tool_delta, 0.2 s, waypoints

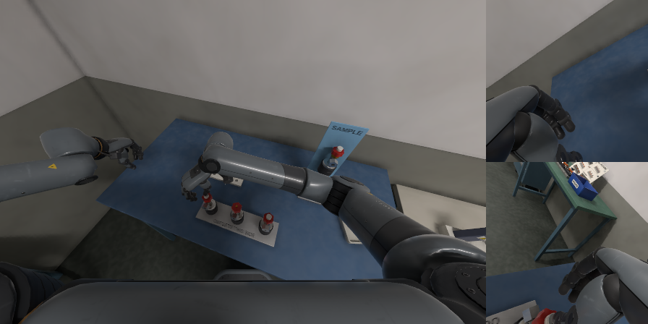R -156 534 269, 1 100 0, -94 1 -34, 22, tips 17 28 123, 25 67 125, 6 66 125, -13 40 66. L -401 473 374, 0 100 0, -1 0 -100, 27, tips 17 -25 124, 25 -68 124, 6 -69 124, -13 -40 67. Base. Head 0 52. Camera 696, 0 79 62, 100 0 0

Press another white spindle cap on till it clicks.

R500500505500500500501t500499500i500500500m500500500r500500500 L500499500500500500500t500500500i501500500m500500500r500500500 B500500500
